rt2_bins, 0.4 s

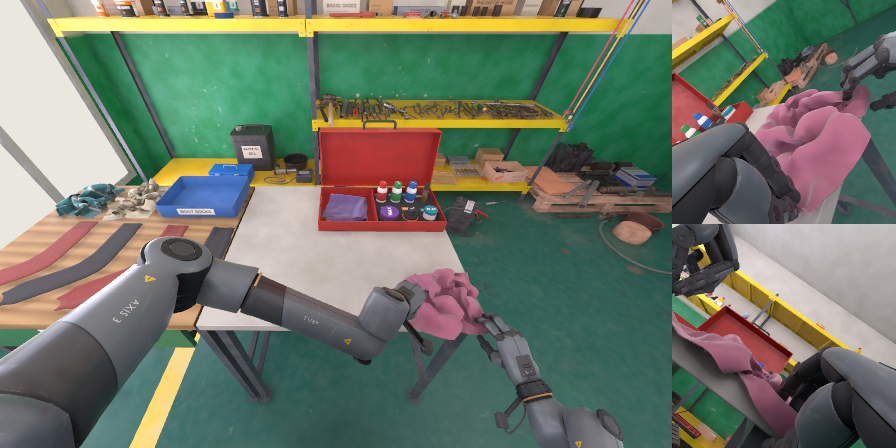R 436 -384 811, 82 12 -56, 55 8 83, 36, tips 17 21 124, 26 73 125, 6 74 125, -13 41 67. L 455 -183 864, 11 -9 -99, -76 63 -14, 0, tips 15 -37 122, 23 -45 123, 6 -44 123, -14 -43 57. Base. Head 0 42. Camera 133 0 1461, 74 0 -67, 0 -100 0

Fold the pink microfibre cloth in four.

0 128 128 128 128 128 128 162 128 128 128 128 128 128 128 128 128 128 128 128 124 133 127 128 128 128 255 128 128 128 128 128 128 128 128 128 128 128 128 128 128 128 128 128
